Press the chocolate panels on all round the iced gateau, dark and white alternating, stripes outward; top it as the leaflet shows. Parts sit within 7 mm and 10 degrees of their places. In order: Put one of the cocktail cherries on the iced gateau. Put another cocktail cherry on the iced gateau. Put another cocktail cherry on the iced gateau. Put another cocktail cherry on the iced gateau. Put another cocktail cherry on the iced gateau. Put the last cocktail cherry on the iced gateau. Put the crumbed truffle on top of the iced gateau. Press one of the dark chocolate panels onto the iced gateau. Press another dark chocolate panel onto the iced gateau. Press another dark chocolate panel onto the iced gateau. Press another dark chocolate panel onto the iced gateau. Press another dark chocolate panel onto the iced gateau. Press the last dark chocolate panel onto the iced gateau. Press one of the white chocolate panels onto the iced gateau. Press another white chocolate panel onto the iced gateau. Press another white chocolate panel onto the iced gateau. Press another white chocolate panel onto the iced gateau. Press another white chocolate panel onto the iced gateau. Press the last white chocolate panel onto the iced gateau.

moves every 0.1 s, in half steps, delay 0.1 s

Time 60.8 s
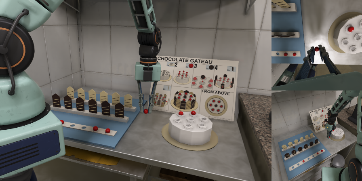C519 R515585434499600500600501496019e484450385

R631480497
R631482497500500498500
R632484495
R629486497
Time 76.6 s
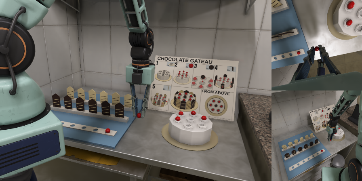C519 R508586425499600500595501470019e479444383

R627478482
R626480484
R620484485
R597494486
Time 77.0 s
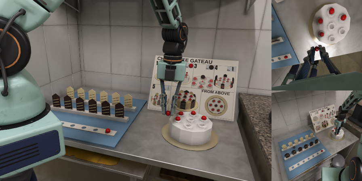C519 R536581421499600500595501470019e490450377

R574502489
R538504496
R513502499
hold
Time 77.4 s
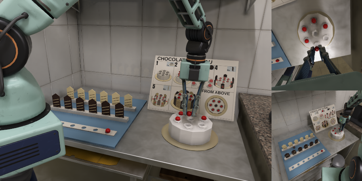C519 R552580419499600500595501470019e498457376

hold
R500500500498500498500
R500504500
R498520500
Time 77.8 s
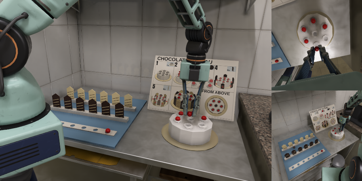C519 R552580419500600500595500470019e497456376

R498540500
R500544500
R500538500
R500528500
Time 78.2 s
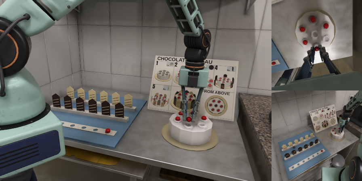C519 R552587419500600500595500470019e499460378

R500518500
R500508500
hold
hold
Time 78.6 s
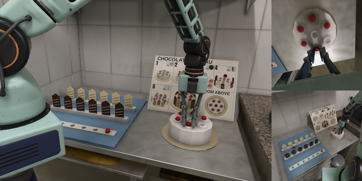C519 R552591419500600500595500470019e501462379

hold
hold
R500500500500500500515
hold
hold
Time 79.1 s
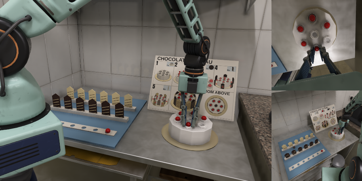C519 R552591418500600500595500470024e501462379

hold
hold
hold
R496468501
R483442503
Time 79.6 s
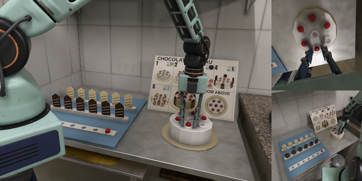C519 R552591419500600500595500470034e501462379

R439452508
R393482514
R374504516
R370512515
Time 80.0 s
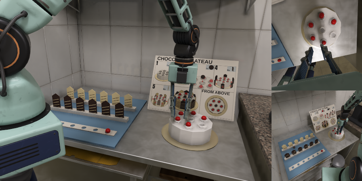C519 R539583420501600500595499470034e492452378

R368516515502500502500
R372516516
R372518516
R370520515
